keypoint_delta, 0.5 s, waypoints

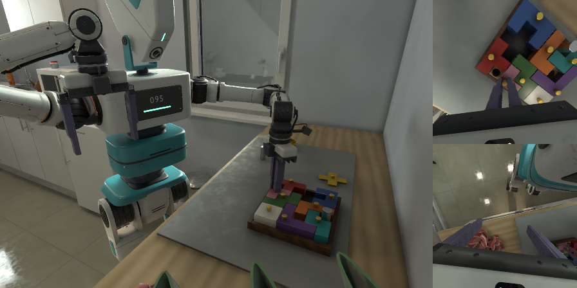R -270 233 589, 0 100 0, 76 0 65, 128. L 192 464 743, 0 100 0, 29 0 -96, 14. Base. Camera 537, 0 38 92, 100 1 0

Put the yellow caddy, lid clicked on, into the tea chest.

R500500500 L501499501502500488496500509 B500500500
